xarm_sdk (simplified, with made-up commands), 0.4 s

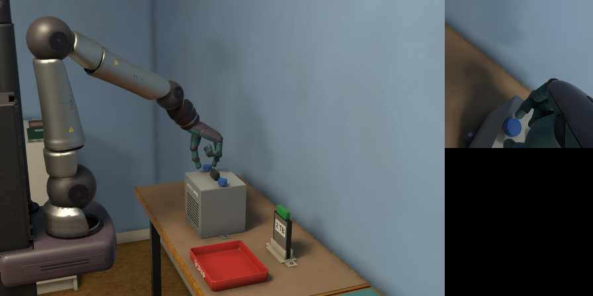R 443 116 1007, -1 0 -100, 100 4 -1, 18, tips 15 24 124, 15 70 125, 7 43 74, -10 40 66, -22 40 59. Camera -39 -1246 1493, 35 89 -29, 93 -36 1
arm.set_servo_cartesian([443.1, 116.2, 1007.3, -179.5, -0.2, 92.1])
arm.set_gripper_position(159)
arm.move_thumb(15.2, 23.7, 124.4)
arm.move_index(14.8, 70.0, 125.2)
arm.move_middle(6.6, 43.3, 73.6)
arm.move_ring(-10.1, 40.4, 65.7)
arm.move_little(-21.9, 39.9, 58.8)

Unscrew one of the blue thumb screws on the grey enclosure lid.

arm.set_servo_cartesian([444.8, 115.5, 1007.7, -179.8, -0.2, 53.4])
arm.set_gripper_position(161)
arm.move_thumb(15.4, 23.5, 124.5)
arm.move_index(14.6, 70.2, 125.1)
arm.move_middle(6.5, 43.5, 73.7)
arm.move_ring(-10.1, 40.4, 66.0)
arm.move_little(-20.9, 38.9, 59.7)
